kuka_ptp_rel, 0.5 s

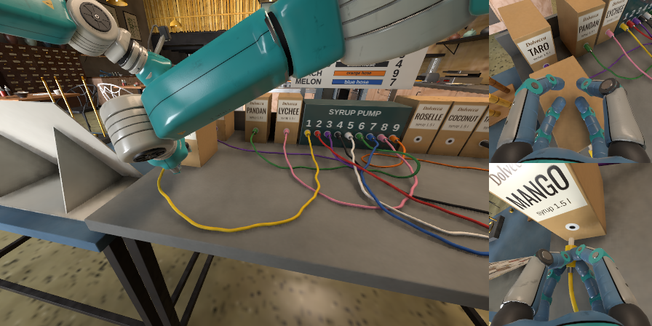R joints 89 -1 -102 62 -148 65 100, 586 95 63, 84 4 -54, -53 -16 -83, 6, tips 0 -2 120, 6 0 121, 0 17 122, -16 0 122. L joints 85 37 -81 61 -66 29 -69, 693 59 191, 51 -64 -57, -31 -76 58, 24, tips 0 20 123, 20 0 123, 0 -18 123, -18 0 123. Torso joints 445. Base. Head -9 28. Camera 166 -14 246, 88 -14 -46, -15 -99 0

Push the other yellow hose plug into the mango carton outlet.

R: PTP_REL {A1 -0.70, A2 -0.02, A3 1.11, A4 -4.91, A5 2.39, A6 -3.67, A7 -3.55}
R: GRIP(0.0)
L: GRIP(33.2)
L: SET_middle({middle_x 0.0, middle_y -1.8, middle_z 0.2})
L: SET_ring({ring_x -1.9, ring_y 0.0, ring_z 1.1})
